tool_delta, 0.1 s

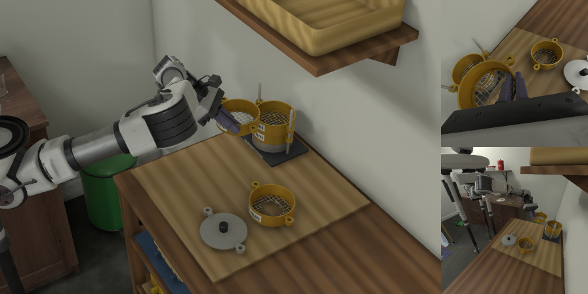R 42 975 1205, 74 64 -19, -24 -1 -97, 7. Camera 1138, 0 65 76, 100 0 0

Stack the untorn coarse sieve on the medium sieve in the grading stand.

R540461514501500501493
